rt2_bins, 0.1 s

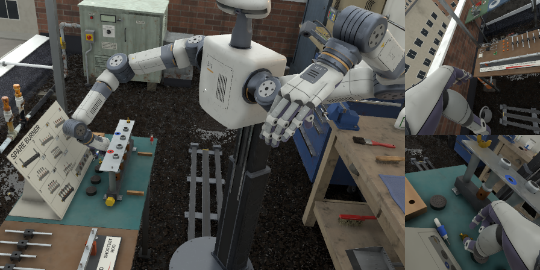R 449 -351 895, -2 -20 -98, -99 11 0, 10, tips 15 30 123, 16 65 124, 6 44 73, -10 40 65, -21 39 58. L 348 534 1495, 0 0 -100, -100 0 0, 96, tips 15 12 123, 21 -106 124, 4 -106 125, -13 -107 122, -28 -104 102. Base. Camera 851 939 1832, -51 -69 -52, -84 54 10

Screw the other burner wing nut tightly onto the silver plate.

0 128 128 128 128 128 130 226 128 128 128 128 128 128 128 128 128 128 128 128 128 128 128 128 128 128 128 128 128 0 128 128 128 128 128 128 128 128 128 128 128 128 128 128 128 128 128 128
